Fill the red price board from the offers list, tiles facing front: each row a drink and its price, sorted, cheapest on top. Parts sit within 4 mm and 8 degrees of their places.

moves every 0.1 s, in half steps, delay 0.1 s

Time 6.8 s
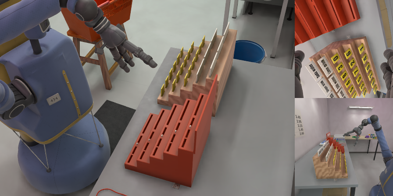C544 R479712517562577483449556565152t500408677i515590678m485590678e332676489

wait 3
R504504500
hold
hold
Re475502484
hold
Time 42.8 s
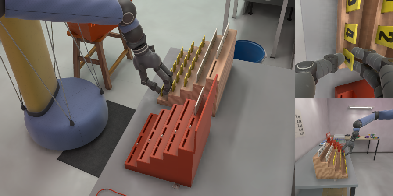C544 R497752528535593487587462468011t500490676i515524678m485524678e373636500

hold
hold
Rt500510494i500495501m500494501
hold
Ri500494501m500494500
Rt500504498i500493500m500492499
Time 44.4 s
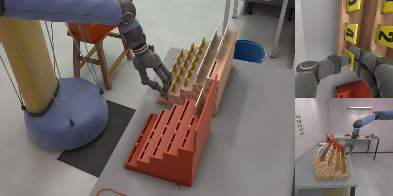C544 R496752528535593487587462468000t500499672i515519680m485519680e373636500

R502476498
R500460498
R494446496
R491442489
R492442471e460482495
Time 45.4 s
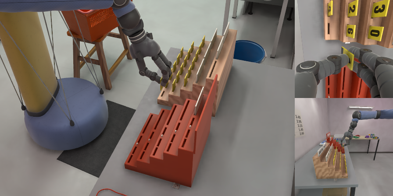C544 R497726510536592487586461468000t500499672i515519680m485519680e363632498

R528454404e486490499
R530454404498500498500e494482502
R528456404
R530454404498500498500
R530454404
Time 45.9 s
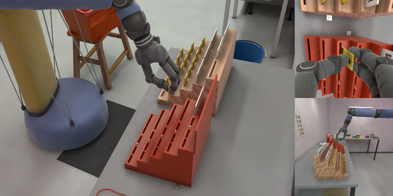C544 R504712485538592487586460468000t500499672i515519680m485519680e366628499

R530456404
R530456404498502498500e516478505
R532458406
R531468414
R532486428498500498500
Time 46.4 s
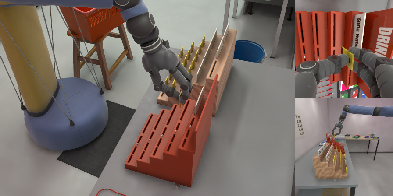C544 R512700461539591487585459468000t500499672i515519680m485519680e376623502

R530508450
R527526468
R521538484
R519538491
R510532495
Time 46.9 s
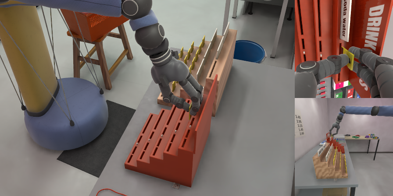C544 R518705454540591486585458468000t500499672i515519680m485519680e384624504

R508520495498500500500
hold
hold
hold
hold
hold
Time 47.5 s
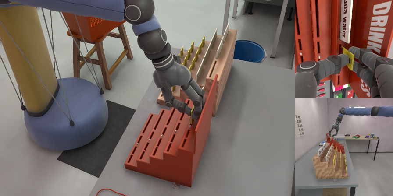C544 R519707453540591485585458468000t500499672i515519680m485519680e385625504

R502506500
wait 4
R502508500
R502510500500498500500
R502514500
R502516498
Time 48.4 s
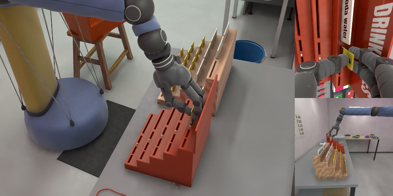C544 R518708454540591486585458469000t500499672i515519680m485519680e384625504

R502518498
R502516496e482494497
R502516498e484498495
R504514498e486502495
R502518496e486504495
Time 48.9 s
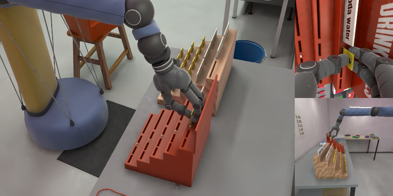C544 R518711454540591486585458469000t500499672i515519680m485519680e385626504

R502516498
hold
hold
hold
Rt500493504i500506500m500506500
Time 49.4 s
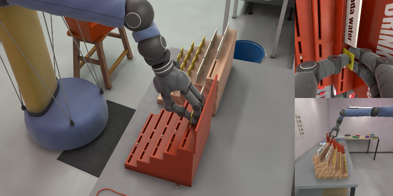C544 R518713454540591486585457469000t500499672i515519680m485519680e384626504

Rt500487506i500507500m500507500
Rt500484507
Rt500492503i500503499m500503499
Rt500501499i500500499m500500499
Rt500505498i500499499m500499499
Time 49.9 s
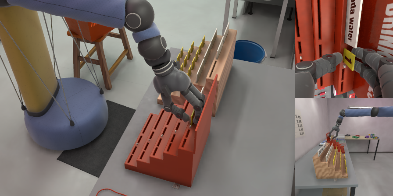C544 R518713454540591486585458469017t500485678i515525680m485525680e384626504

Rt500504498i500499499m500499499
Ri500500499
hold
hold
hold
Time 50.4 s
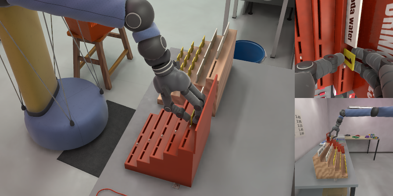C544 R518713454540591486585458469012t500490676i515524679m485524678e384626504

R502500498
R502492498
R502476498
R500462500
R495456508
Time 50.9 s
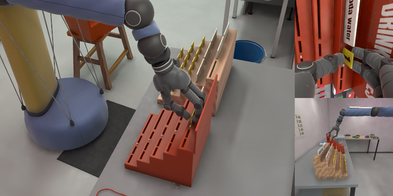C544 R518709454540591486585458469012t500490676i515525679m485524678e384625504

R488466521
R480488545
R474512568500500502500e441502485
R473534584e441508485
R478544595502500502500
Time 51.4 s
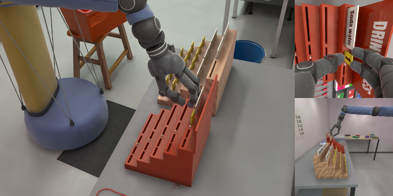C544 R513704465540591485585458469012t500490676i515525679m485524678e374624501

R482550597
R484548597504500502500
R482550597
R484548597502500502500e476510494
R484550597e484504497
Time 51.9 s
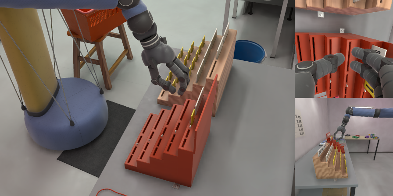C544 R508716491538591485585459468012t500490676i515525679m485524678e369629500

R484548595504500502500
R482550595
R482548595502498502500
R482548597502498504500e504504500
R484548595e514498503
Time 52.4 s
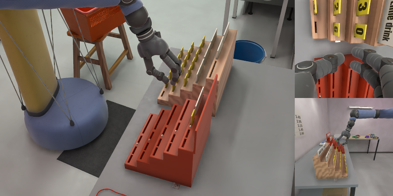C544 R503726514537592486586460468012t500490676i515525679m485524678e369630500

R491548592
R495550584502500502500
R503552564
R508554545
R506556523
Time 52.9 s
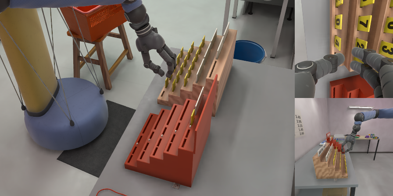C544 R501739538535592486587462468012t500490676i515525679m485524678e380632502

R505552508502500500500e504508500
R502548500
R502538496
R500530496
R502518498
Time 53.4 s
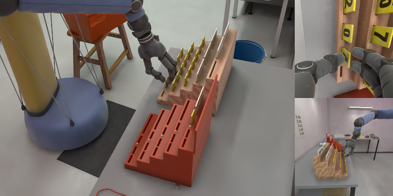C544 R501750540535593486587462468012t500490676i515525679m485524678e383635502

R502510498
hold
hold
R502504498
Rt500510494i500493500m500494501
Ri500494501
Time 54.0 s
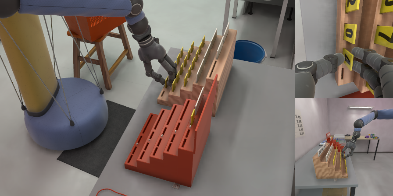C544 R501752541535593487587462468011t500490676i515524679m485524679e383635502

Ri500494500m500493500
Rt500504498i500492500m500491499
Rt500505498i500492499m500491498
Rt500506498
Rt500508497i500493498
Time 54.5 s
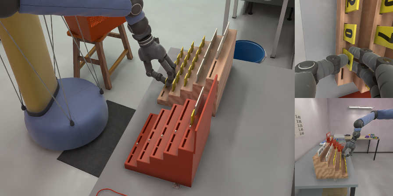C544 R501751541535593487587462468000t500497672i515518680m485517680e383635502

Rt500509497
Rt500510496
Rt500510495
hold
hold
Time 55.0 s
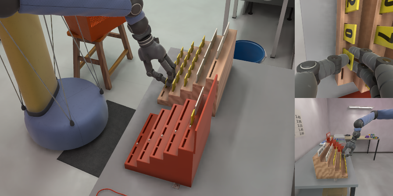C544 R501751541535593487587462468000t500499672i515519680m485519680e383635502

R502500498
R502492498
R500474498
R500458498
R494446494e470480494
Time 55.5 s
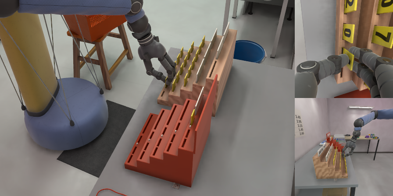C544 R501747541535593487587462468000t500499672i515519681m485519680e381634502

R489444487e464476493
R486448471
R488454451
R496460425
R503464410500500500500
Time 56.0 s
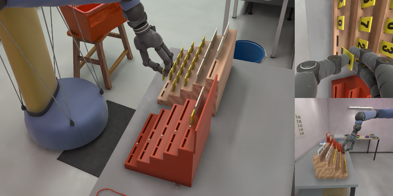C544 R498732533536592487587462468000t500499672i515519681m485519680e372631500

R510466400e456496493
R514464401e458496493
R514464401e468494495
R514466399e470498496
R514466399498500498500e474500496
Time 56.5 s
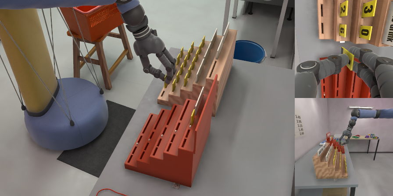C544 R500722508536593487587462468000t500499672i515519681m485519680e366630499

R514466399e482492499
R512466399
R514466401
R514464401
R516466401
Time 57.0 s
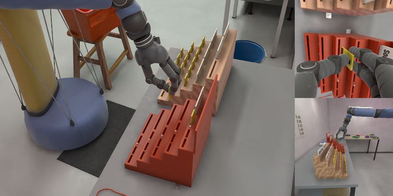C544 R503712482537592487586461468000t500499672i515519681m485519680e366628499

R514466399498502498500
R512466399e508484503
R514466401e516480505
R518466403e527480508
R519480411e527484510
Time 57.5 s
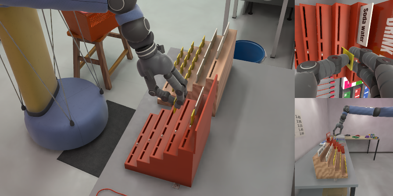C544 R507701457538592487586460467000t500499672i515519681m485519680e375623502

R522490426496500500500
R522512448
R523530468
R522540482
R519538489
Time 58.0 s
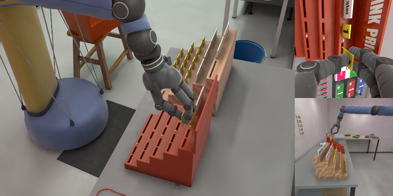C544 R512702442538592486586460468000t500499672i515519681m485519680e386623504

R514530495
R508518497
R504510498
hold
hold
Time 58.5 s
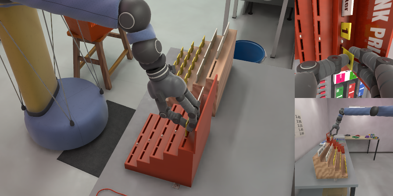C544 R514707442538591486586460468000t500499672i515519681m485519680e387625505

hold
R502506498
R504508498500498500500
R504512498
R504514498500498500500
R502516498
